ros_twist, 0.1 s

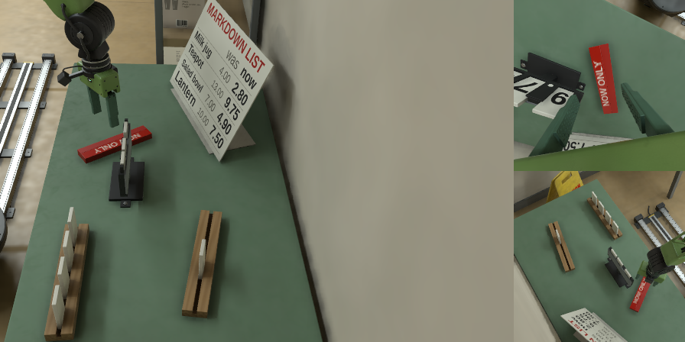R 717 125 110, 7 -2 -100, -92 39 -7, 72. Base. Camera 1453 -787 937, -25 72 -65, 91 40 9

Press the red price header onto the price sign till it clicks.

twist: {linear: {x: -0.013, y: 0.006, z: -0.122}, angular: {x: 0.05, y: 0.18, z: -0.13}}
gripper: {position: 0.072}
cmd_vel: {linear: {x: 0.000, y: 0.000}, angular: {z: 0.00}}
